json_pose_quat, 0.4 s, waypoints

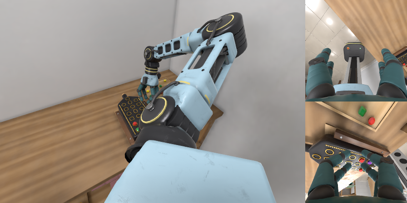R 202 -553 102, 7 36 -93, -93 36 7, 23, tips 18 -20 131, 19 20 131, -19 20 131, -19 -20 131. L 445 -37 347, 0 0 -100, 0 -100 0, 112, tips 19 66 131, 19 -66 131, -19 -66 131, -19 66 131. Base. Head -77 44. Camera 70 -82 564, 15 -70 -70, -98 -22 0
{"right": {"position": [0.202, -0.553, 0.102], "rotation": [0.132, -0.550, 0.814, 0.133], "gripper": 0.023, "thumb": [0.018, -0.020, 0.131], "index": [0.019, 0.020, 0.131], "middle": [-0.019, 0.020, 0.131], "ring": [-0.019, -0.020, 0.131]}, "left": {"position": [0.445, -0.037, 0.347], "rotation": [0.001, -1.000, 0.000, 0.000], "gripper": 0.112, "thumb": [0.019, 0.066, 0.131], "index": [0.019, -0.066, 0.131], "middle": [-0.019, -0.066, 0.131], "ring": [-0.019, 0.066, 0.131]}, "base": [0.000, 0.000, 0.000], "head": [-1.351, 0.775]}

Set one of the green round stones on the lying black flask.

{"right": {"position": [0.222, -0.655, 0.070], "rotation": [0.051, -0.325, 0.944, 0.020], "gripper": 0.024, "thumb": [0.018, -0.019, 0.131], "ring": [-0.019, -0.019, 0.131]}, "left": {"rotation": [0.001, -1.000, 0.000, 0.001]}, "head": [-1.349, 0.776]}
